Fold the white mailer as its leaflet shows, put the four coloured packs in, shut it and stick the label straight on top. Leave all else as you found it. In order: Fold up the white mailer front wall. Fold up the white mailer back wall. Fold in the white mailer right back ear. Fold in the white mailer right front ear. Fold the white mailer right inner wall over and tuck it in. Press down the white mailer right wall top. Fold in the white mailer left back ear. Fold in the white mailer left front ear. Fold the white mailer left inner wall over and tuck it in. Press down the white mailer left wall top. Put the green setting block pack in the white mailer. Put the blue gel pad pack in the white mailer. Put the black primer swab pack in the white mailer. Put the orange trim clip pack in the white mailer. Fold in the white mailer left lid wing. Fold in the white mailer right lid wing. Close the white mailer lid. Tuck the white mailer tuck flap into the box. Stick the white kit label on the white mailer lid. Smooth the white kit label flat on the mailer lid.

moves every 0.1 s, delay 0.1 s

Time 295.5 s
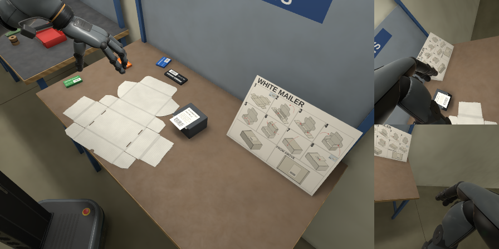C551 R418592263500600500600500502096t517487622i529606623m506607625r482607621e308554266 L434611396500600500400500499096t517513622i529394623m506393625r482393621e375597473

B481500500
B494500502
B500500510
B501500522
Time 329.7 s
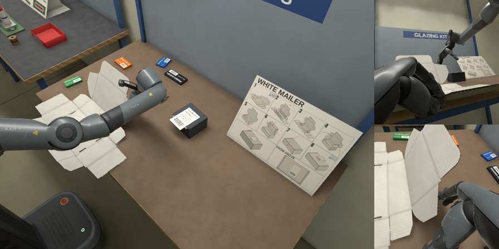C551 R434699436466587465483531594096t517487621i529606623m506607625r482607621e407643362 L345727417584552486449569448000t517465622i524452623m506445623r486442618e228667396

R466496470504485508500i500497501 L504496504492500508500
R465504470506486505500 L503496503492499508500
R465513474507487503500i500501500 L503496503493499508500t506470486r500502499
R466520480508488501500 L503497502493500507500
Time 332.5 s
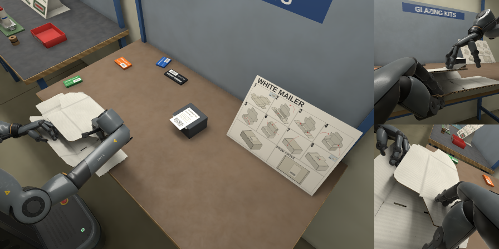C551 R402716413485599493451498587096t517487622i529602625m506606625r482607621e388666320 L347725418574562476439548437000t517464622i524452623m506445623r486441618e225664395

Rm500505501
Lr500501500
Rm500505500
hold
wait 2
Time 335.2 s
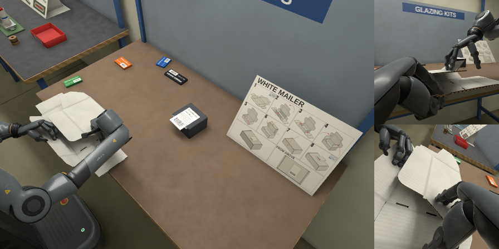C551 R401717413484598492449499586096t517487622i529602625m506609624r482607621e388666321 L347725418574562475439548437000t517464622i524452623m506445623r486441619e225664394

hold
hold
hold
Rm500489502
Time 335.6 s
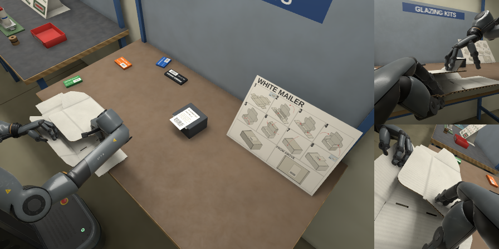C551 R401717414485598491449500586096t517487622i529602625m506608625r482607621e388666321 L347725419574562475439548437000t517464622i524452623m506445623r486441619e225664394

Rm500489502
hold
Rm500490503 Li499517490
Rm500491503
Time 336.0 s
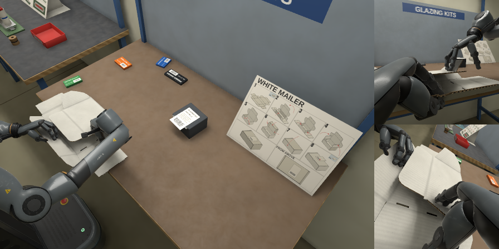C551 R400717414485598491449500586096t517487622i529602625m506605624r482607621e388666321 L347725419574562475439548437000t517464622i524452623m506445623r486441619e225664394

Rm500492503
Rm500494503
hold
Rm500495503
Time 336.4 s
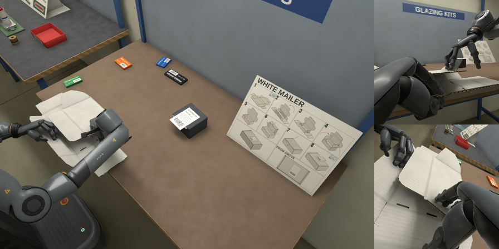C551 R400717413485598491448499586096t517487622i529602625m506604625r482607621e388666321 L347724418574562476439548437000t517464622i524452623m506445623r486441619e225664394

Rm500496503
Rm500497503
hold
Rm500498502
hold
Rm500498502
Rm500499502
hold
Rm500500502
hold
Rm500501502
hold
hold
Rm500502502
hold
Rm500503502
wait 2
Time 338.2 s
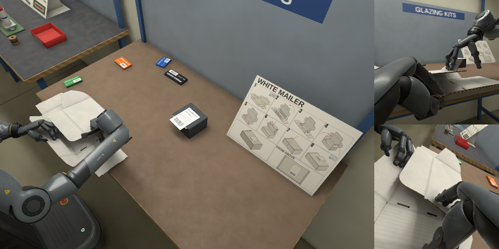C551 R401717413484598491448499586096t517487622i529603625m506606625r482607621e388666321 L347724418574562476439548437000t517464622i524452623m506445623r486441619e225664394

Rm500503501
hold
Rm500504501
hold
hold
Rm500504501r500499500
hold
hold
Rm500505501
Rr500499501
hold
Rr500498501
hold
hold
Rm500506500
hold
hold
hold
Rm500506501
Rr500497500
hold
L502501501
hold
Rm500507500
hold
Rr500498501
hold
Rm500507501
Rr500497501
hold
hold
Rr500497501
Rm500507500
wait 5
Rr500497502
hold
hold
Rr500496501
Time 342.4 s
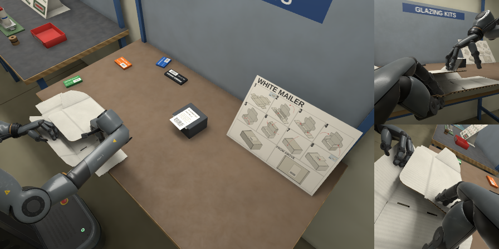C551 R401717413485598492448499586096t517487622i529604624m506608625r482607622e388666321 L347724418574562476439548437000t517464622i524452623m506445623r486441619e225664394

hold
R500512499493500498500 L502502501498500502500
R500507499496499496500r500496500 L503504502496500504500
R501502500498498494500 L503505502495501505500
R501496501499498494500 L503505502495501505500
R502492501501498494500m500500499 L503505502495500506500
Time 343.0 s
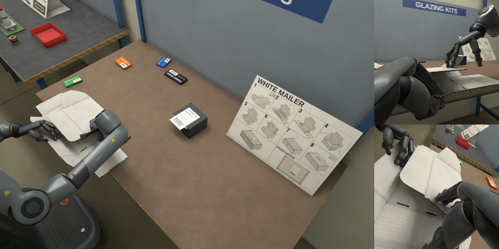C551 R401717413489599493447500585096t517487622i529604624m506612625r482606621e387666319 L347726419572564473437544435000t517465622i524452623m506445623r486441619e225664395

R503490500503498493500m500498499r500501500 L503505502495500506500
R503490500505498493500m500495500r500503500 L502507502495500506500
R503490501505498494500i500502499m500495500 L502508502495500506500
R504491502505498494500i500502499 L503508503495500506500
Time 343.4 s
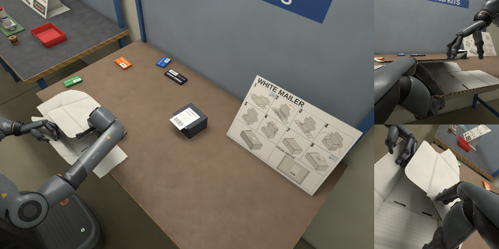C551 R402712413498600498445500583096t517487621i529605624m506611624r482605621e387665316 L348727419568566469435536433000t517465622i524452623m506445623r486441619e225665395

R504492502506498494500 L503509503495500506500
R504493501506498494500 L503508503495500506500
R505493500506498494500i500505498 L503508503495500506500
R506494500505498494500 L502507503495500505500
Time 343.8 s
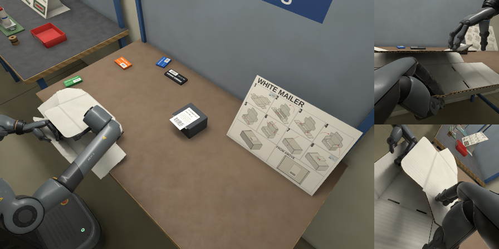C551 R403708414507600507442498582096t517487621i529604624m506607624r482607621e386664312 L349728420564568465433528431000t517465622i524452623m506445623r486441619e226666397

R508495500505498495500 L502507502496500505500
R510497499504498496500 L502507502497500505500
R512500498503498496500i500503499
R515503497502498497500
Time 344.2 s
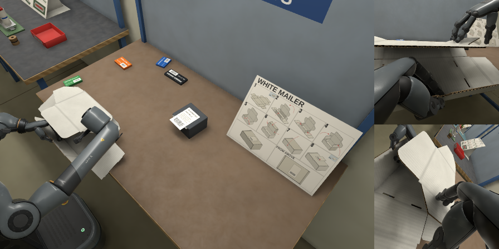C551 R406706414514598515440497580096t517487622i529607623m506607624r482607621e386663310 L349729421561569462432521430000t517465622i524452623m506445623r486441619e227667398

R517504496502498498500
R522504493502498498500i500498500e499501500
R529505489503498497500i500497501
R535507486503498498500i500495502
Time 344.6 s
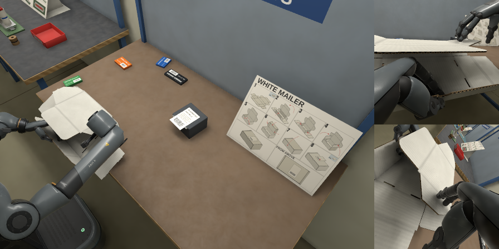C551 R414706412517597519437496578096t517487621i530611621m506607624r482607621e386663309 L349729421561570462432520430000t517465622i524452623m506445623r486441619e227667398

R541508483503498498500i499493503
R535507486503499498500i499492503
R518504494i499494502
Ri500499500
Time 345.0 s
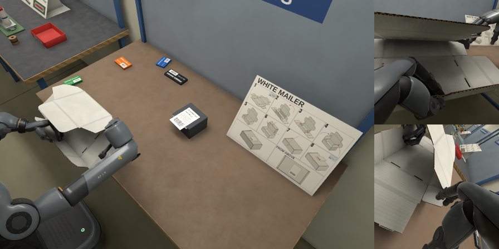C551 R429709406519595525435493576096t517487621i529606623m506607624r482607621e387662309 L349730421560570462432520430000t517465622i524452623m506445623r486441619e227667398

Ri500502500
hold
hold
hold
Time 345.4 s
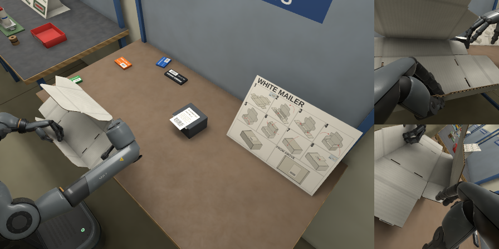C551 R429709406520595525435494576096t517487622i529606623m506607624r482607621e387662310 L349730421560570461432520430000t517464622i524452623m506445623r486441619e227667398

hold
hold
Rt507503502i500503499m500501500
Rt535525502i501511495m500509499r500504498
Rt557555489i503525484m500520495r499515494
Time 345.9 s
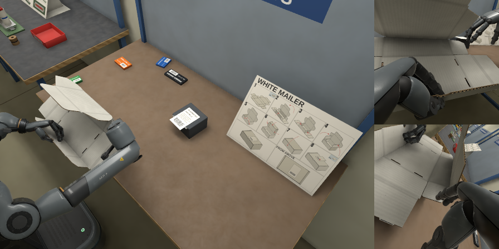C551 R429709406520595525435494576096t522489623i529608623m506608624r482607621e387662310 L349730421560570461432520430000t517464622i524452623m506445623r486441619e227667398

Rt550580469i504532475m500532487r498522489
Rt512586454i503522482m500530484r497524485
Rt485562464m500522484r498522482
Ri501504495m500509492r499510492
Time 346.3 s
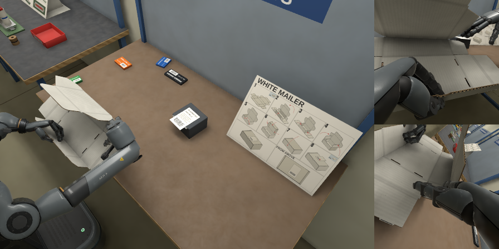C551 R429709406520595525435494576043t580582585i533639602m506644610r479633607e387662310 L349730421560570461432520430000t517464622i524452623m506445623r486441619e227667398

Rt487510496i500503497m500502498
Rt493498506i499493506m500477515r501488509
Rt491489513i498484513m500420513r505445519
Rt484483516i498480515m500397473r508406492
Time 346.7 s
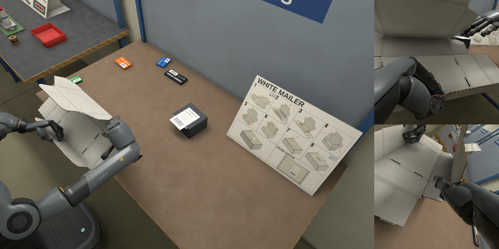C551 R429709406520595525435494576019t560598580i532635605m506632617r480631608e387662310 L349730420560570461432520429000t517464622i524452623m506445623r486441619e227667398

Rt479483512i498481511m500426445r506418451
Rt483490505i499489505r503459442
Rt492494501i500496501
Rt496496501i500496500m500500493
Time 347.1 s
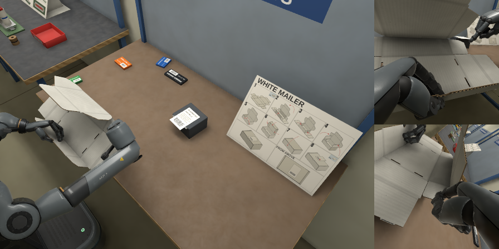C551 R429709406520595525435494576000t538581594i529609622m506540571r487537565e387662310 L349730420560570461432520429000t517464622i524452623m506445623r486441619e227667398

Rt499498499i500502498m500501495r500500497
R502497498500502505500t499498501
R503492495500505512500t499499501r500500499
R504490494499507516500
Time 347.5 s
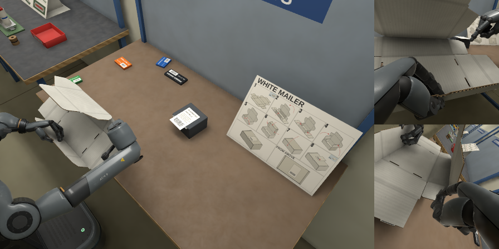C551 R430708405517595525436492576000t536578593i529609621m506540565r487538560e387662310 L349730420560570461432520429000t517464622i524452623m506445623r486441619e227667398

R503492495499507517500
R503494497499507517500
R502495500500508517500
R501496503500508517500
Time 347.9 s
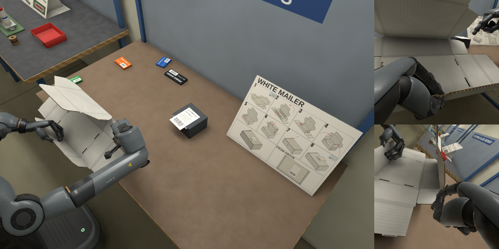C551 R430704403493597523450477583000t535577594i530610621m506540565r487538559e389662312 L349730420560570461432520429000t517464622i524452623m506445623r486441619e227667398

R499498504499507517500
R499498504499507517500
R500498504499508517500
R500499504500508517500
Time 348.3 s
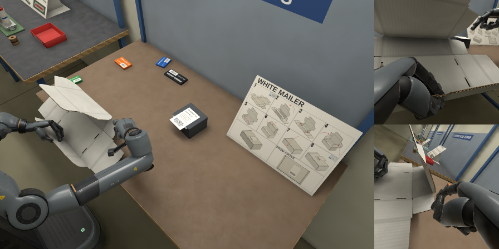C551 R429703405472593524467467588000t535577594i530610621m506540565r487538559e390663316 L349730421560570461432520429000t517464622i524452623m506445623r486441619e227667398

R500499505500508517500
R499499505499507517500
R499499504499507516500e497506510
R499499504499508516500
